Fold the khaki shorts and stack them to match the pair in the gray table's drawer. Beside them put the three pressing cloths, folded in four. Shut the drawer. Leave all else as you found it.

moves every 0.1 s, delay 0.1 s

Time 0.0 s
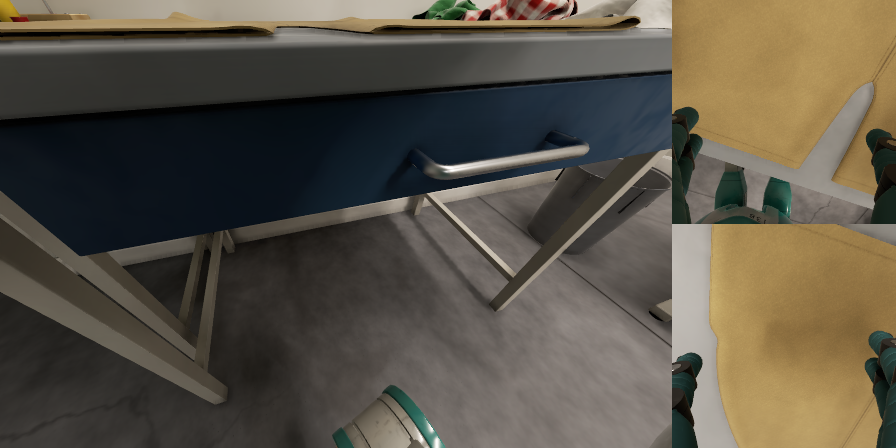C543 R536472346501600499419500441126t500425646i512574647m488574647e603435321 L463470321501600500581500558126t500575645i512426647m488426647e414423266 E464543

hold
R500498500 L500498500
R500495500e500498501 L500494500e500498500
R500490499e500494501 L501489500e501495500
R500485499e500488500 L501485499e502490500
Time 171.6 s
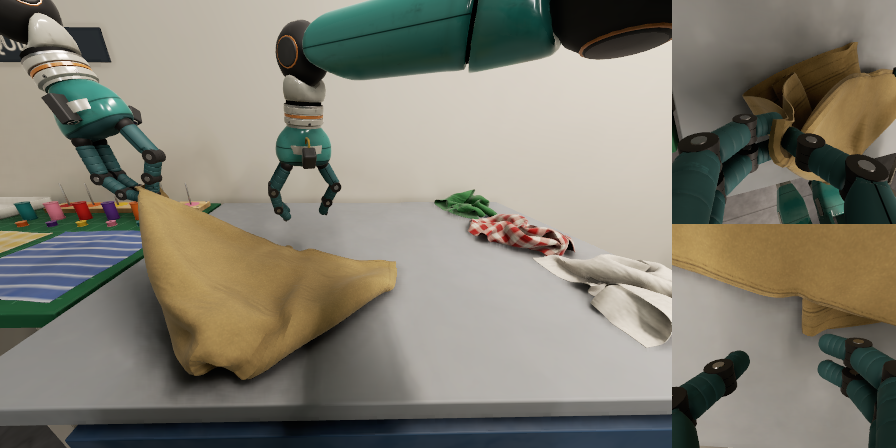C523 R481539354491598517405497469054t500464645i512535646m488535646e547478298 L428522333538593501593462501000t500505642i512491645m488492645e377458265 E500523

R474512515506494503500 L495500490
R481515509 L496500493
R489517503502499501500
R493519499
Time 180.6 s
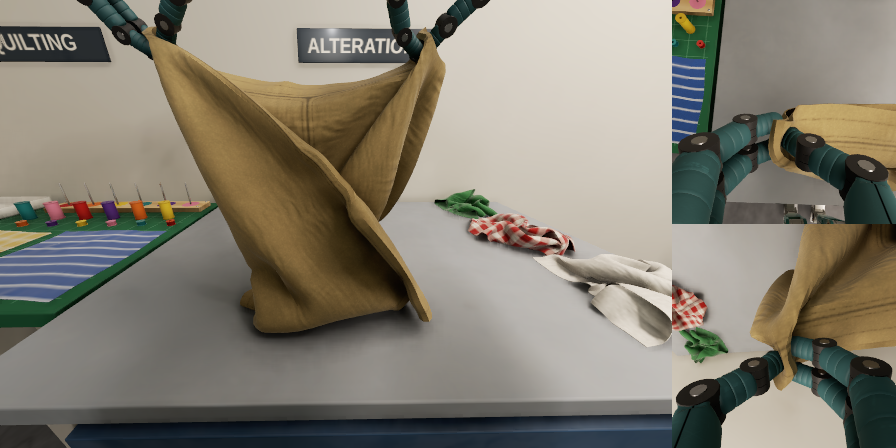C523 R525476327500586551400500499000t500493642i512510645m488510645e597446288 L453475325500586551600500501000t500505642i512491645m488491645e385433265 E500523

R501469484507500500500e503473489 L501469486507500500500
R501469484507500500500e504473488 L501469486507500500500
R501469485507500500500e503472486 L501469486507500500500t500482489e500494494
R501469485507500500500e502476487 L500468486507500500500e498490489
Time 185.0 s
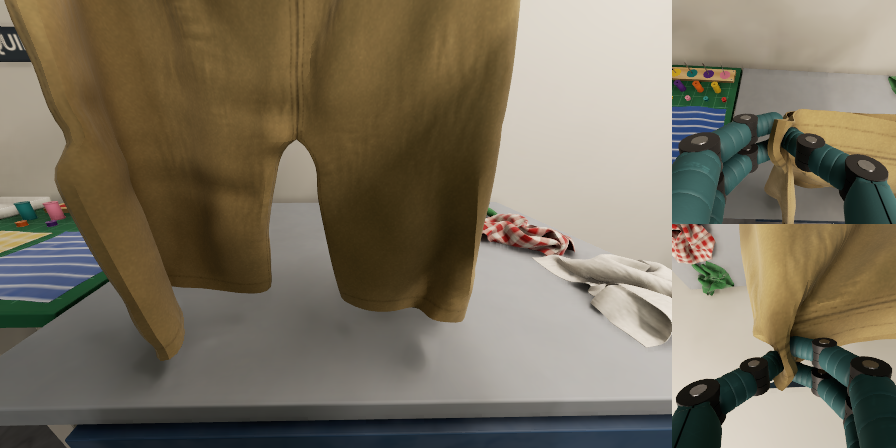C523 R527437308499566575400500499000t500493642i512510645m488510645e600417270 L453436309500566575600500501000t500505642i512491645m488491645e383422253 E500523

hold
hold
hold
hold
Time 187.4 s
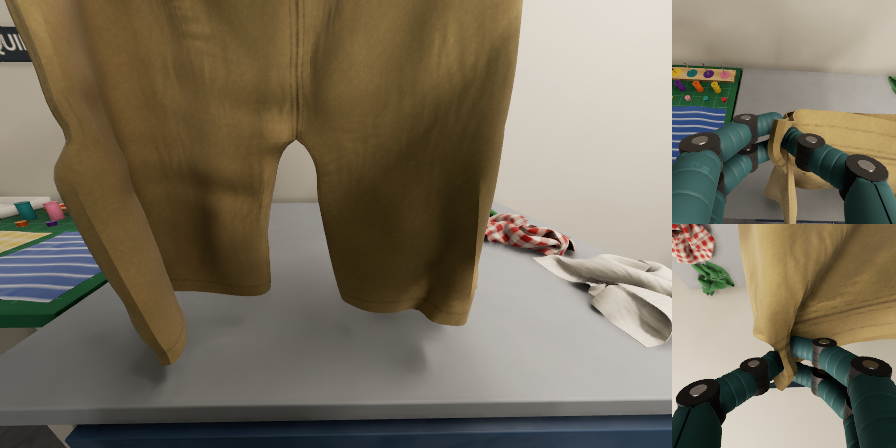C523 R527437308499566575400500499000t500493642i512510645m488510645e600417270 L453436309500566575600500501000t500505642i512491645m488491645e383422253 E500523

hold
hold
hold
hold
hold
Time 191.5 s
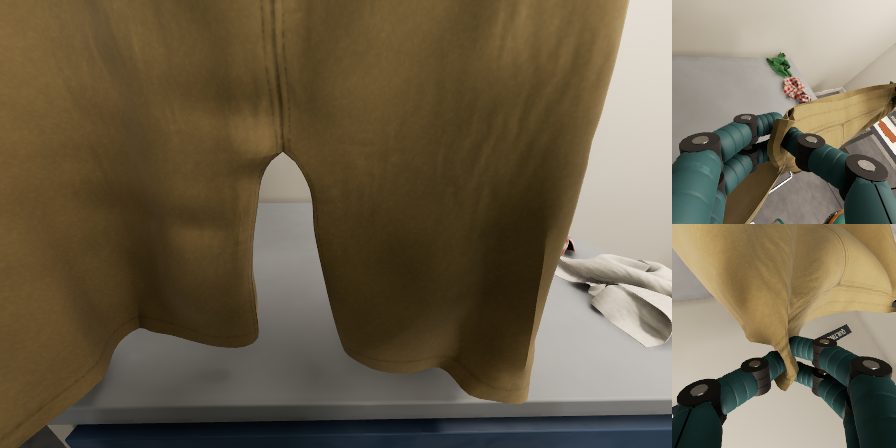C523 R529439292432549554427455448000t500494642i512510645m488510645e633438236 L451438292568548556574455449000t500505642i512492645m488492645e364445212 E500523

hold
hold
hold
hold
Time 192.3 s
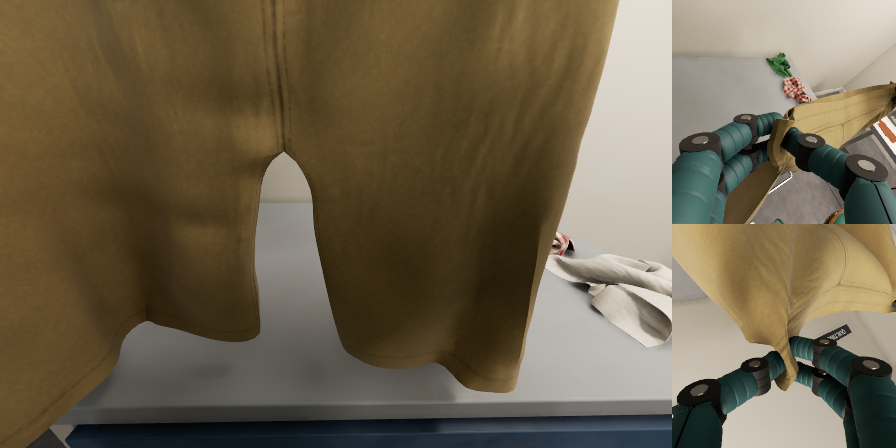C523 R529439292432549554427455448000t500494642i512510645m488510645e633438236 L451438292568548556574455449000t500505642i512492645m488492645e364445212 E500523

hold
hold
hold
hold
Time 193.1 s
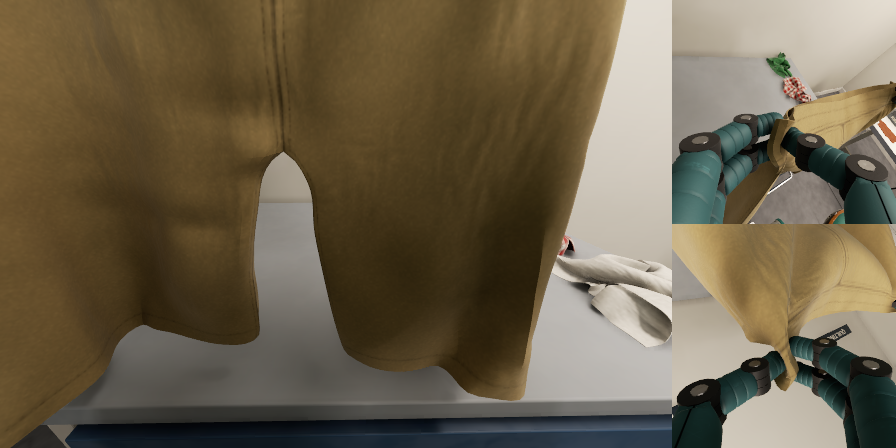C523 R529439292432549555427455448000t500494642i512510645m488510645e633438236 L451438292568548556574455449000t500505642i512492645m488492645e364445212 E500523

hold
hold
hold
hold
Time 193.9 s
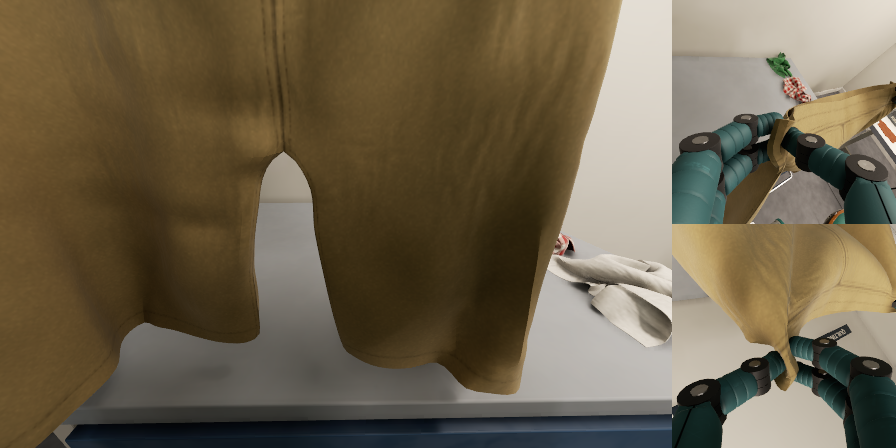C523 R529439292432549554427455448000t500494642i512510645m488510645e633438236 L451438292568548556574455449000t500505642i512492645m488492645e364445212 E500523

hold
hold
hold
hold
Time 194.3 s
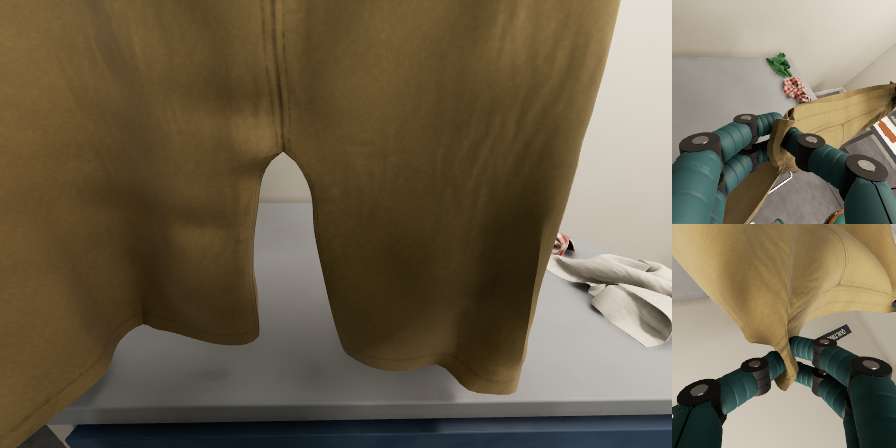C523 R529439292432549554427455448000t500494642i512510645m488510645e633438236 L451438292568548556574455449000t500505642i512492645m488492645e364445212 E500523

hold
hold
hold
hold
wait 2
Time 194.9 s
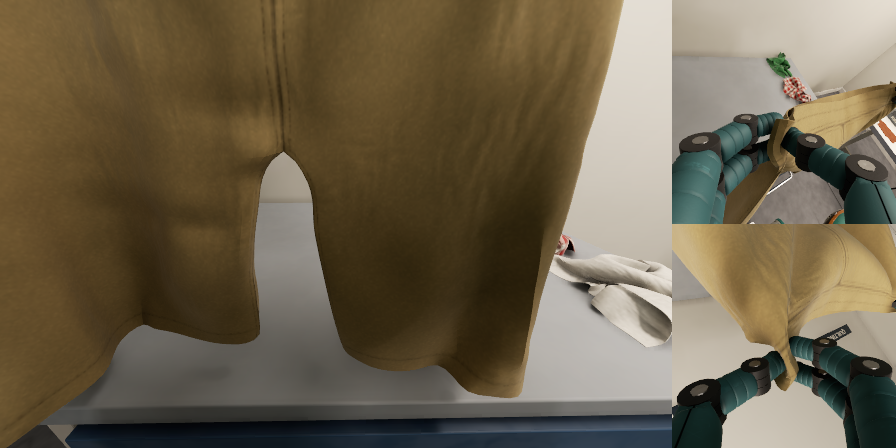C523 R529439292432549554427455448000t500494642i512510645m488510645e633438236 L451438292568548556574455449000t500505642i512492645m488492645e364445212 E500523

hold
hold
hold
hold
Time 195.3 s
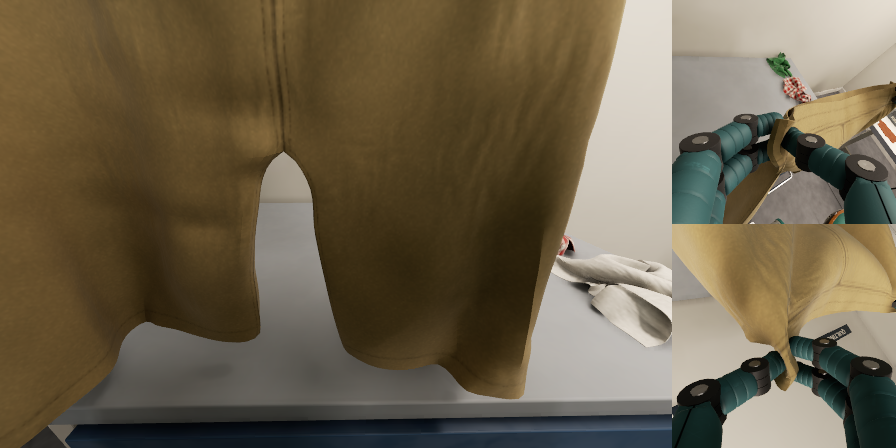C523 R529439292432549555427455448000t500494642i512510645m488510645e633438236 L451438292568548556574455449000t500505642i512492645m488492645e364445212 E500523

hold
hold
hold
Re501503503
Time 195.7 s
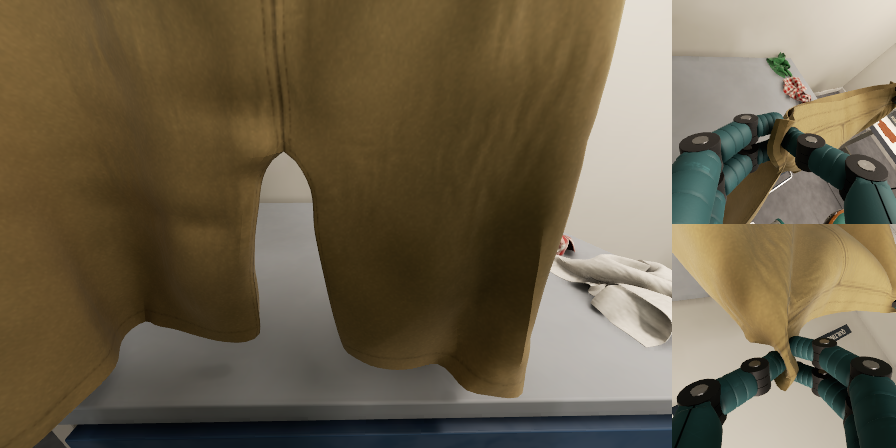C523 R529439292432549555427455448000t500494642i512510645m488510645e633438236 L451438292568548556574455449000t500505642i512492645m488492645e364445212 E500523

Re501506507
Re501507508
R500500500500500501500e500508509
Re500510512
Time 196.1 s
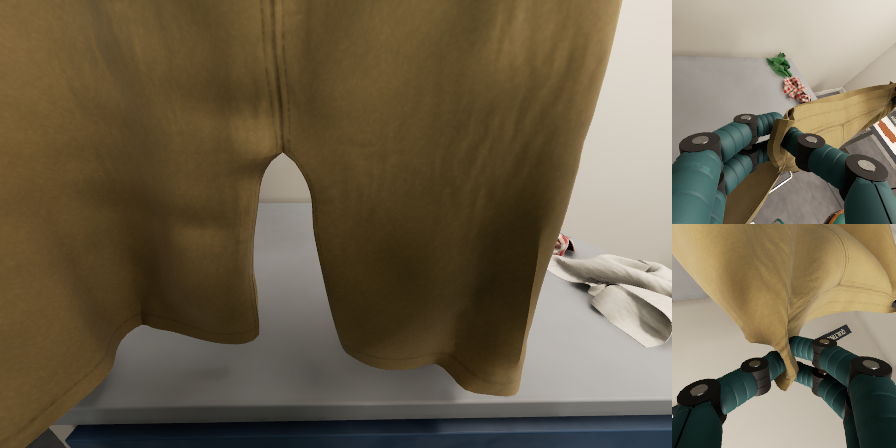C523 R529439292432549555427455448000t500494642i512510645m488510645e634441239 L451438292568548556574455449000t500505642i512492645m488492645e364445212 E500523

Re499511515
Re499513517
Re497515521
Re496518525
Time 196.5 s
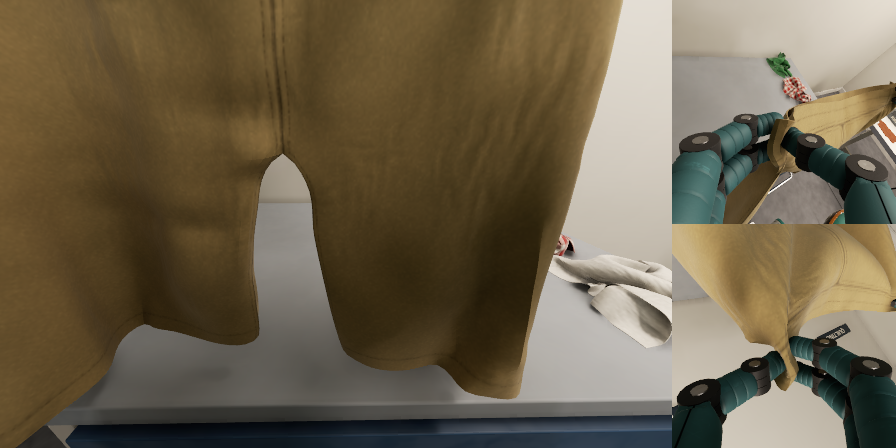C523 R529439292431548554427455448000t500494642i512510645m488510645e633447247 L451438292567548556574455450000t500505642i512492645m488492645e364445212 E500523

Re492519530
R504500500500497502500e495526524 L504500500e499499499
R511501500500493505500e502536509 L510500500e500497508
R517503500499491508500e506546501 L516501499
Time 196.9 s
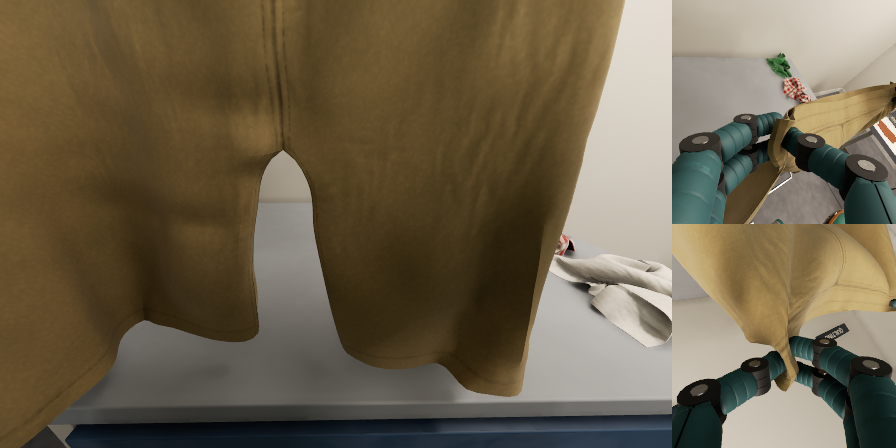C523 R530439292428547552430453446000t500494642i512510645m488510645e632459256 L452438292568548556574455450000t500505642i512492645m488492645e365444214 E500523

R520501500500490509500e502547501 L519500498
R519502500500489509500e498549504 L518502499
R518502500500489509500e494546505 L517501499
R518501500500489509500e492542504 L517501499
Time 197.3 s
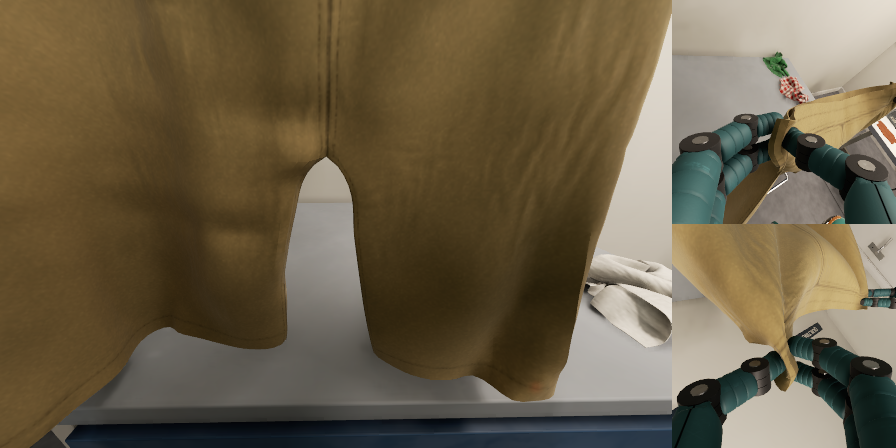C523 R538440292415536540447444436000t500494642i512510645m488510645e631480257 L459438292567548556574455450000t500505642i512492645m488492645e365442220 E500523

R518502500500489509500 L517501499
R517504501500490509500 L516502500
R514506503500491508500 L513505501
R510509504500493506500i500483492 L509508504
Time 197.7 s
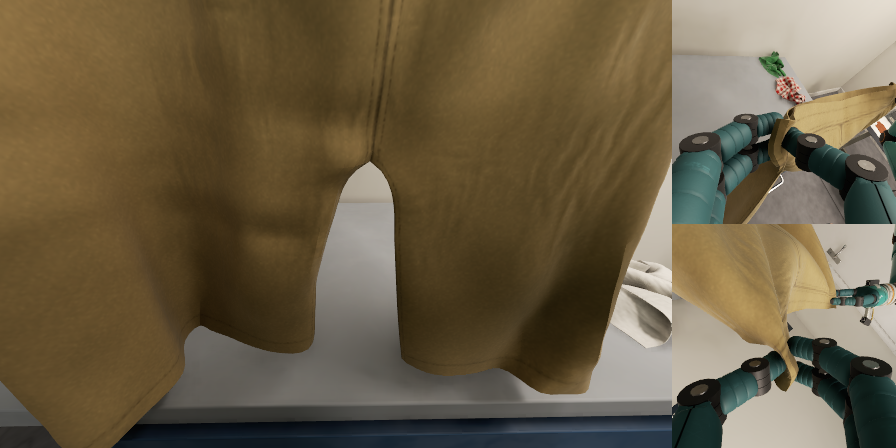C523 R545441292406523526465438429000t500494642i512510645m488510646e626496258 L467440292567548556574455450000t500505642i512492645m488492645e366439225 E500523

R505513507500495504500 L505513507
R501517510500497502500 L502517509
R499520512 L499520511
R497521513 L497522513
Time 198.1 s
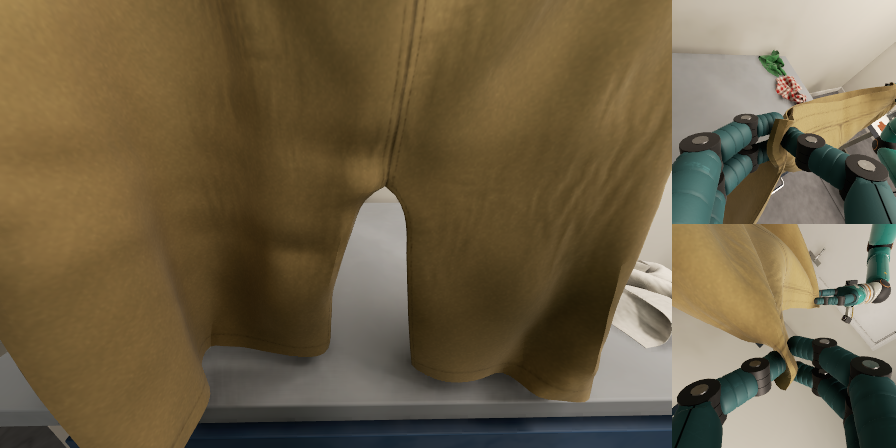C523 R547448296404518519474437427000t500494642i512510645m488510646e622505258 L469447296568548556574455450000t500505642i512492645m488492645e366439227 E500523

R496522514 L495523514499500500500
R495523516499501499500 L495523515
R495523518498502499500 L495523518499500501500
R495523520498502498500 L494523519498500501500
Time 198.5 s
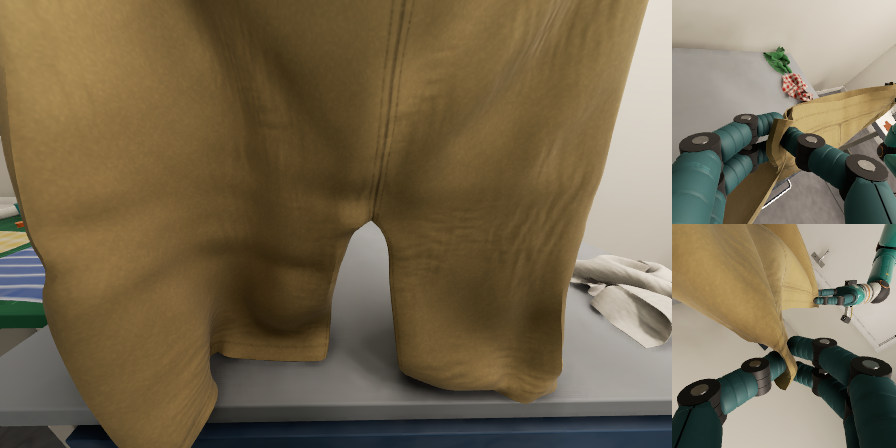C523 R545457302404519520473436428000t500494642i512510645m488510646e619511257 L467456302568549555574455450000t500505642i512492645m488492645e366440228 E500523

R495524521498502498500 L494524520498499500500
R495524521497502497500 L494523522498499500500
R494523522497502497500 L494524522497499501500
R494523522498503498500 L494524522497499501500
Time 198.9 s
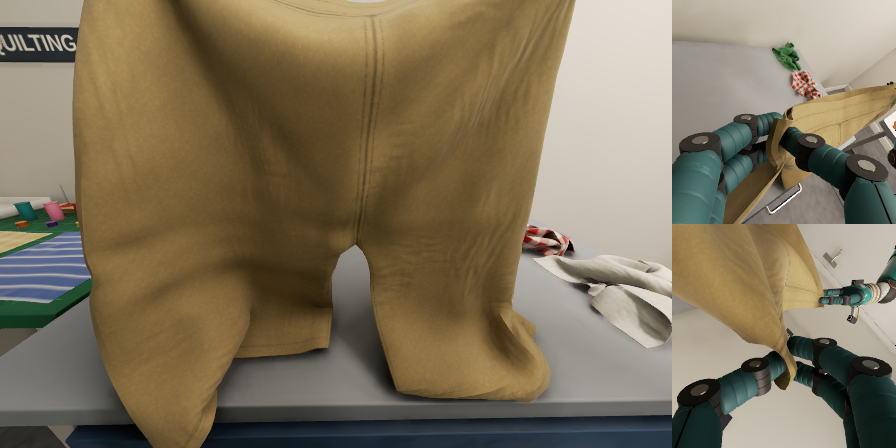C523 R543468311405523522469434431000t500494642i512510645m488510646e617514257 L464466311567551554574453452000t500505642i512492645m488492645e367441233 E500523

R494524522498503498500 L494524521498499501500
R495524521498502497500 L494523521498499501500
R495523522497502497500 L493523522498499501500
R494523522497503497500 L493524522498500501500
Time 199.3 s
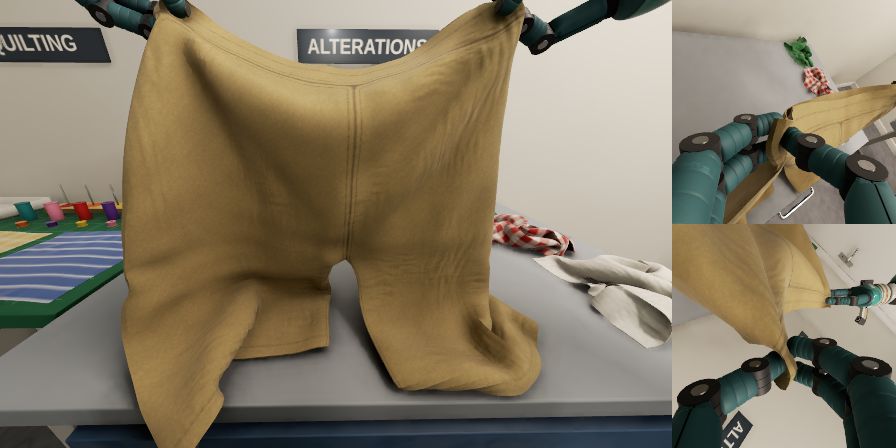C523 R540478321407527524464434434000t500494642i512510645m488510646e614516259 L462477321566554553575452455000t500505642i512492645m488492645e368443240 E500523

R494523521498503498500 L494524522497500501500
R494523521498503498500 L494523522497499500500
R494524522497503497500 L494523521498499500500e506503516
R495524522498502497500 L493524521498499501500e506503516
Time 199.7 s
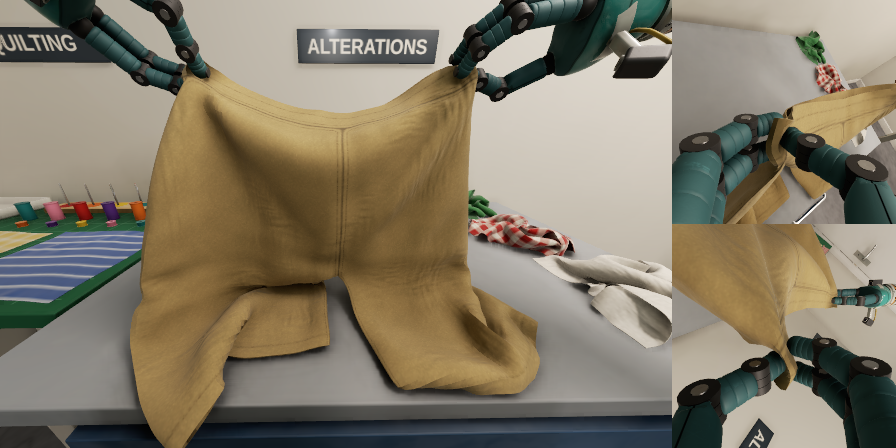C523 R537489330409531527459432439000t500494642i512510645m488510646e610518261 L459488330565556551576451457000t500505642i512492645m488492645e370446248 E500523

R495523522498502498500 L494523522498499501500
R495518517498502498500 L495520517498499501500
R497510509 L497510509
hold
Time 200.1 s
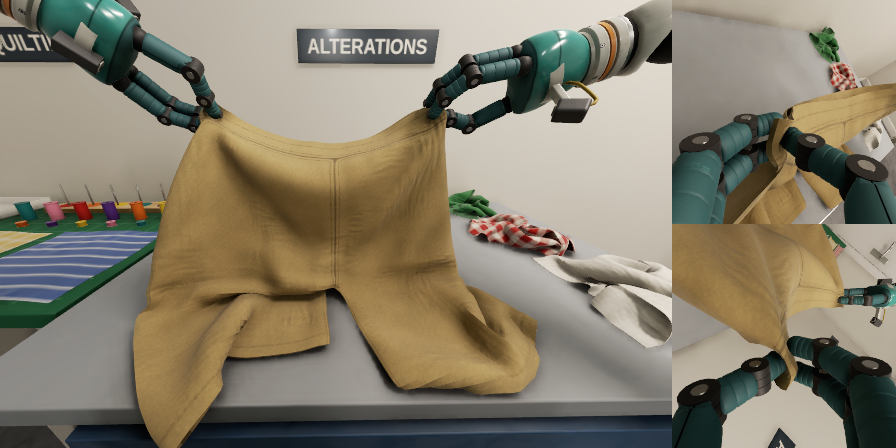C523 R535498339410535528456432442000t500494642i512510645m488510646e607518263 L457497338564559550577451459000t500505642i512492645m488492645e372448253 E500523

R501499499
hold
hold
hold
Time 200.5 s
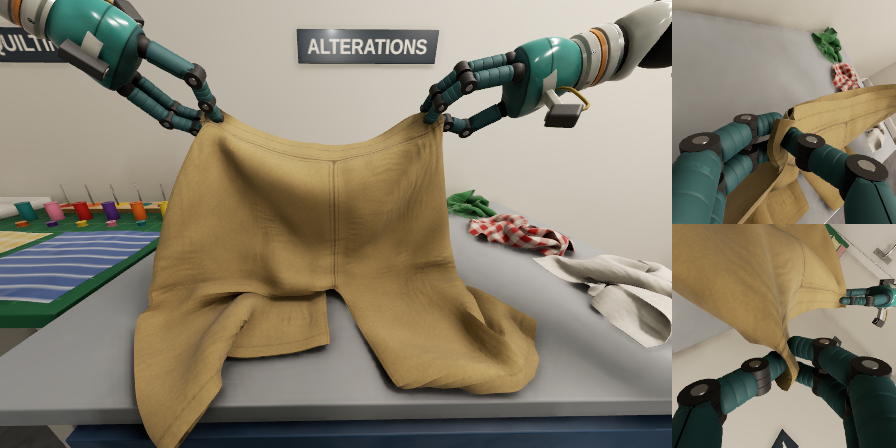C523 R535498339411535528455432442000t500494642i512510645m488510646e607518263 L457497339564559550577451459000t500505642i512492645m488492645e372448253 E500523

hold
hold
hold
hold
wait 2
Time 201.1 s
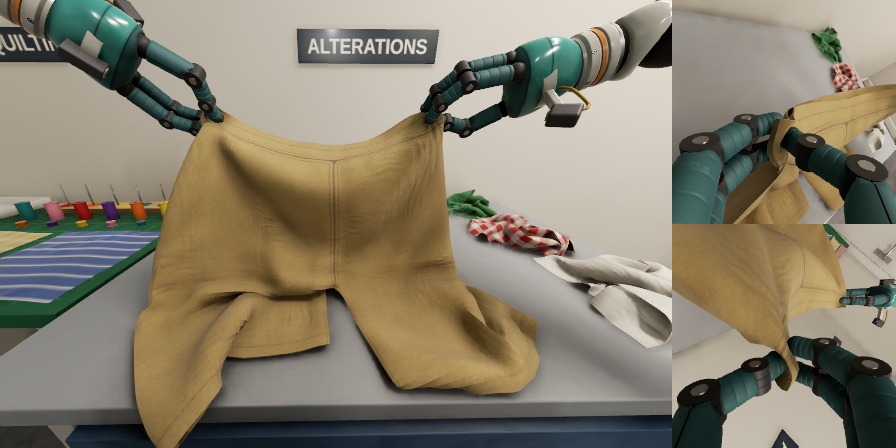C523 R535498339411535528455432442000t500494642i512510645m488510646e607518263 L457497339564559550577451459000t500505642i512492645m488492645e372448253 E500523

hold
hold
hold
hold
hold
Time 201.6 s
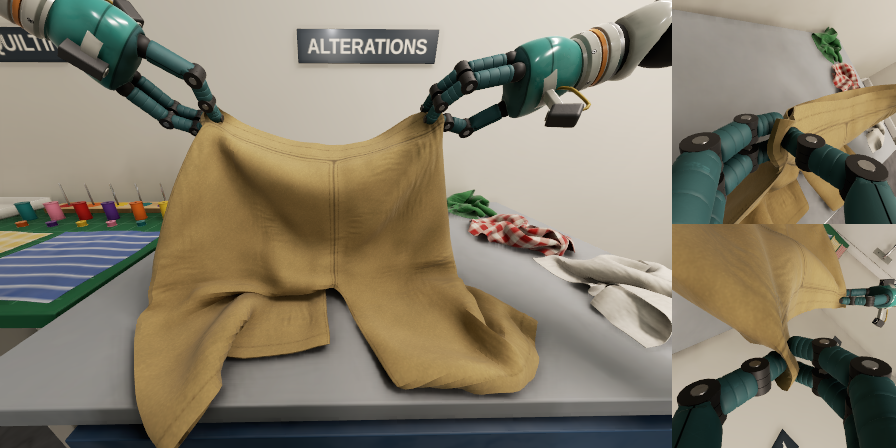C523 R535498339411535528455432442000t500494642i512510645m488510646e607518263 L457497339564559550577451459000t500505642i512492645m488492645e372448253 E500523

hold
hold
B504501500
B516502500
B532505501
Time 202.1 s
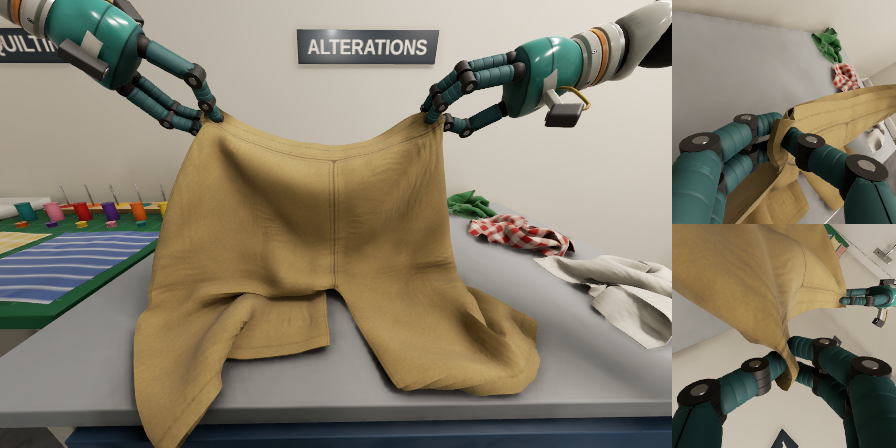C523 R535497339411535528455432441000t500494642i512510645m488510646e607518264 L457496339564558550577451459000t500505642i512492645m488492645e371449254 E500523

B544507501
B547507501
B541506500
B527504500
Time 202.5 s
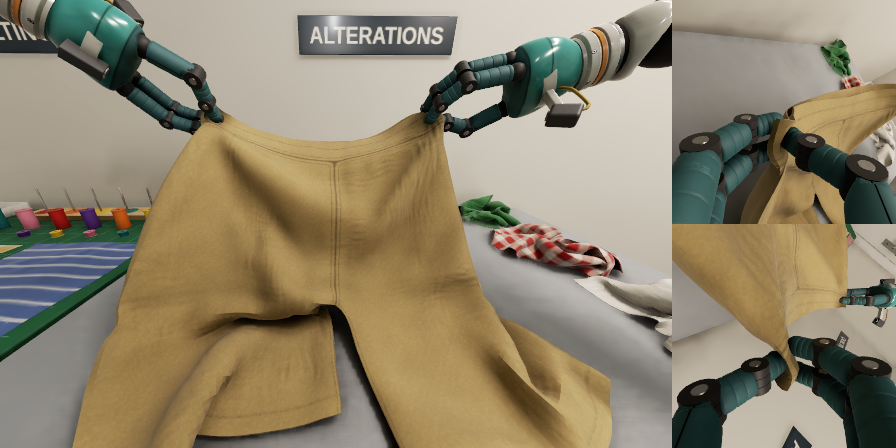C524 R535498339411535528455432442000t500494642i512510645m488510645e608518262 L457497339564559550577451459000t500505642i512492645m488492645e372448252 E500523

B511501500
hold
hold
hold
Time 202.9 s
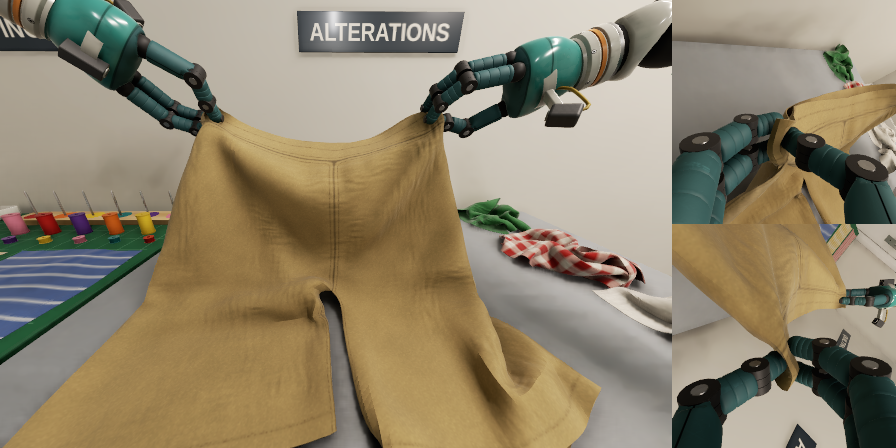C523 R535498339410535528455432442000t500494642i512510645m488510646e607518264 L457496339564558550577451459000t500505642i512492645m488492645e371449254 E500523

hold
hold
hold
hold
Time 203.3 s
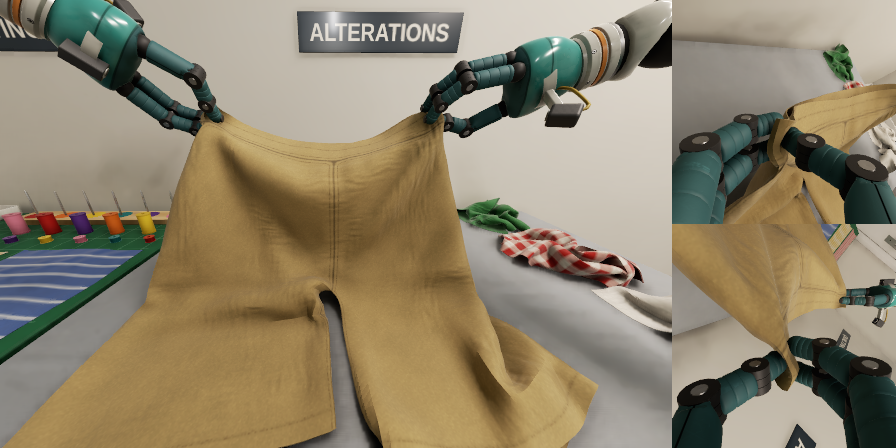C523 R535498339411535528455432442000t500494642i512510645m488510646e607518263 L457497339564559550577451459000t500505642i512492645m488492645e372448253 E500523

hold
hold
R500502502 L500502502
R499511510499502498500 L499511510499499501500
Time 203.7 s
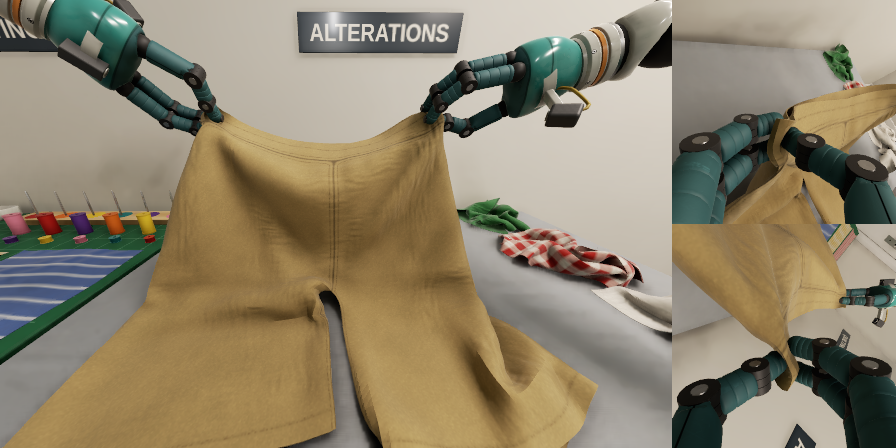C523 R535498339411535528455432442000t500494642i512510645m488510646e607518263 L457497339564559550577451459000t500505642i512492645m488492645e372449253 E500523

R499522519499504496500 L498522519499498503500
R498527524499504495500 L498527524499498503500
R498527525499504495500 L498527525499497503500
R499526524499505494500 L497527524499497503500
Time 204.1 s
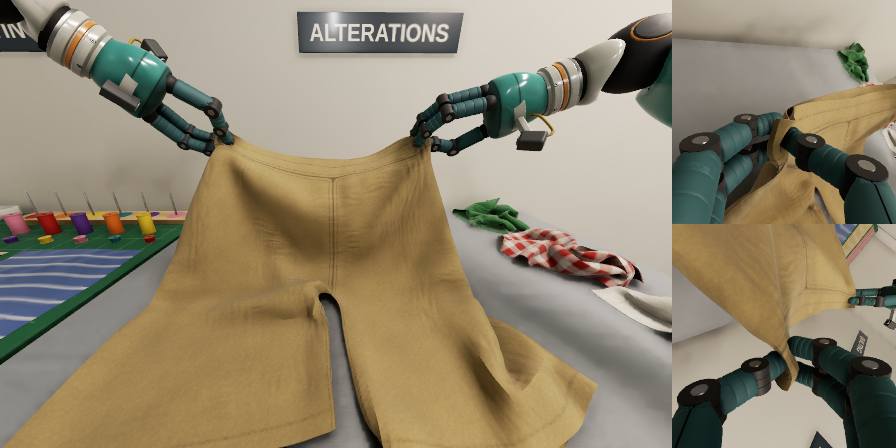C523 R534509349415541532448434446000t500494642i512510645m488510645e604518266 L456508349560562551580453463000t500505642i512492645m488492645e376453262 E500523

R499526524498505494500 L497526524499498503500
R499526524498504495500 L497526524498498503500
R498526524499504495500 L498526524498497504500
R498526523499505495500 L498525523499497504500
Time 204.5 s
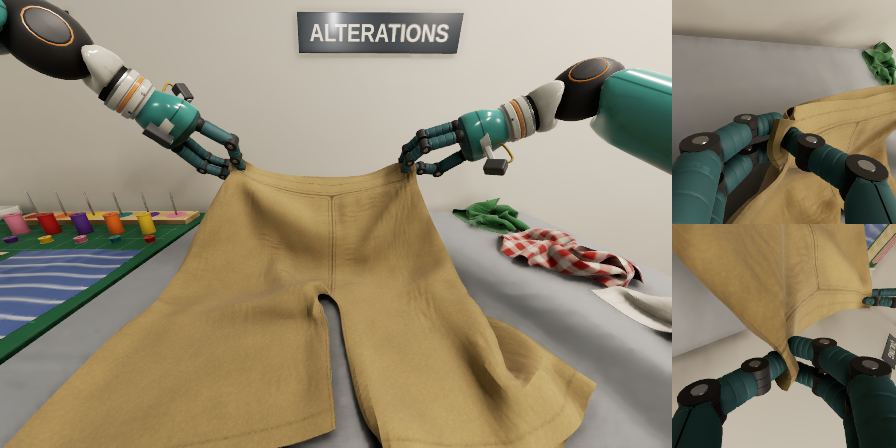C523 R534521359420548536439438450000t500494642i512510645m488510645e599518270 L455520359555566551584456467000t500505642i512492645m488492645e381459271 E500523

R499524522499505495500 L498524522500497503500e515510517
R499522520499504495500 L497522521499497503500e515510516
R498520519499504495500 L497521520499498503500e514511514
R499520518499504495500 L498521518499498503500
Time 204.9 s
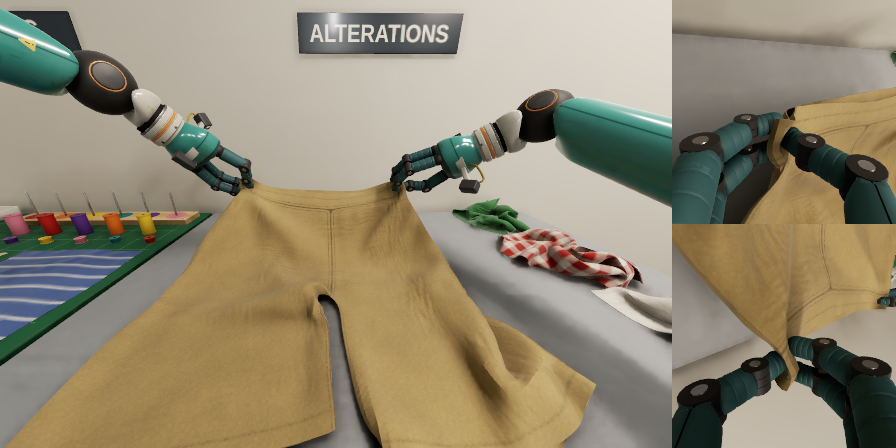C523 R533531368426555540432441456000t500494642i512510645m488510645e594517275 L454530368550569552586460470000t500505642i512492645m488492645e388464278 E500523

R499517518499504495500 L498519518499498503500
R499517517499503495500 L498518517499498503500
R498518516499503495500 L498518517499498503500
R498518517499504495500 L498518517499497503500
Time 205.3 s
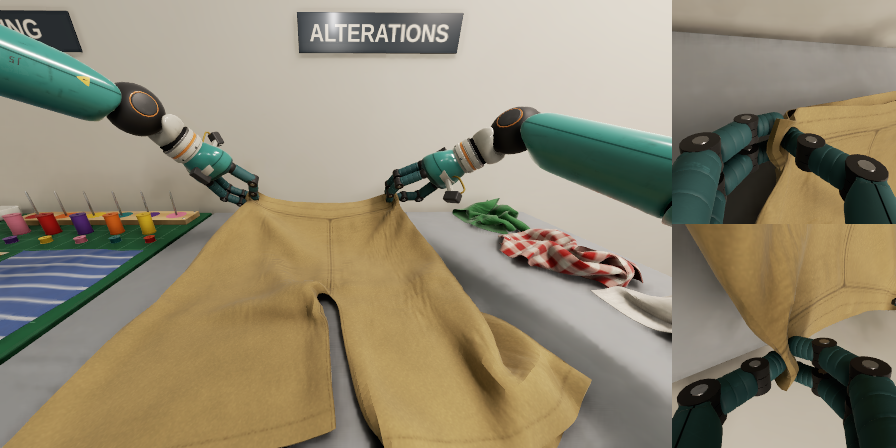C523 R533539376433560543426446460000t500494642i512510645m488510645e589514279 L453538376546572552589463473000t500505642i512492645m488492645e394470283 E500523

R498518517499504495500 L498518517500497503500
R499517517499503496500 L498518517500498503500
R499517516499503496500 L498518518499498503500
R499518517499504495500 L498518518499498503500
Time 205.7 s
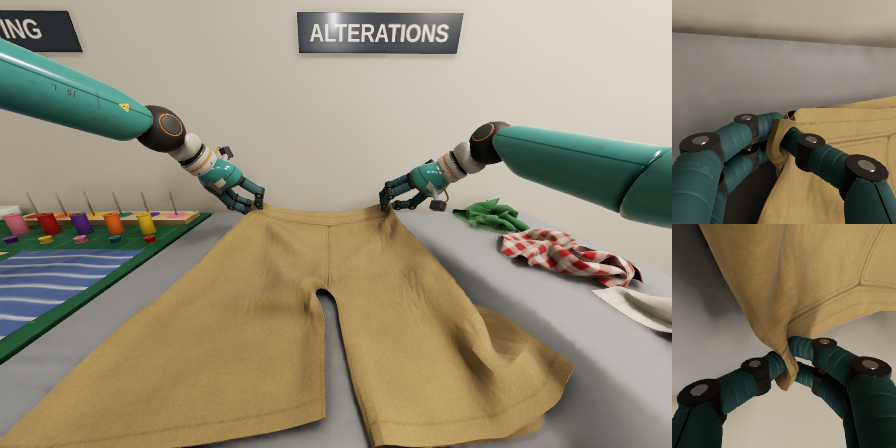C523 R532547384439565545421450464000t500494642i512510645m488510645e582511284 L453547384541575552591466477000t500505642i512492645m488492645e402477288 E500523

R498516516499504495500 L499517517500498503500
R499510510 L499511510
R500503503 L500503503500499500500
hold
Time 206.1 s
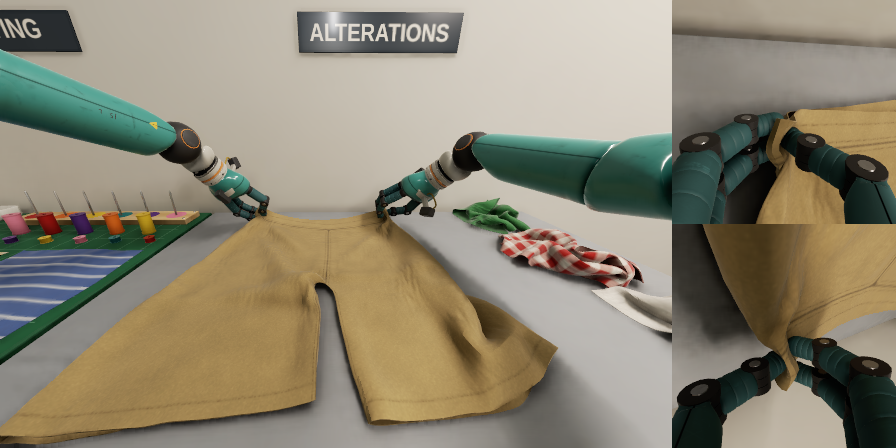C523 R532552388443568546418453467000t500494642i512510645m488510645e577508287 L452551388539576553592468479000t500505642i512492645m488492645e408481290 E500523

hold
hold
hold
hold
R501500499t500516491i500486493m500484492 L499500500t500485491i500514493m500514493
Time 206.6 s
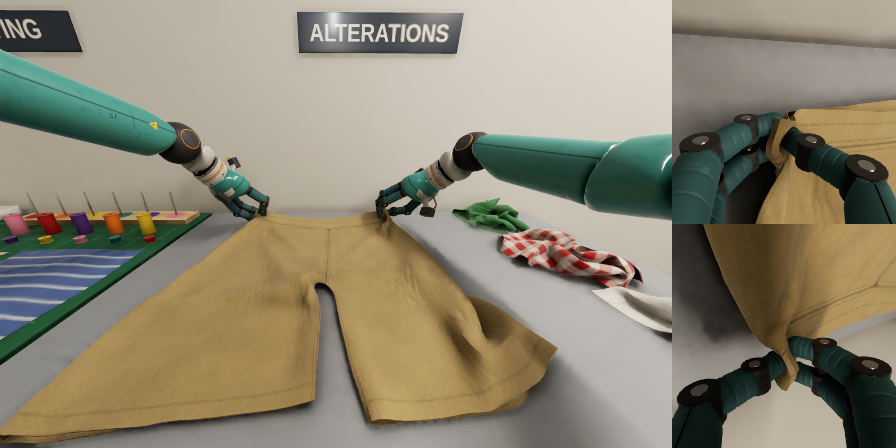C523 R532551388443568546418453467000t500494642i512510645m488510645e577508287 L452551388538576553592468479000t500505642i512492645m488492645e408481290 E500523

R502499499t500503498i500496498m500495497 L498500499t500498498i500503498m500503498
R502499499t500488503i500508501m500508501 Lt500513503i500490501m500490501
R502499499t500482503i500512501m500513501 L499500499t500519504i500485502m500485502
R502499498t500481503i500513501m500514501 L499500498t500520504i500484502m500484502
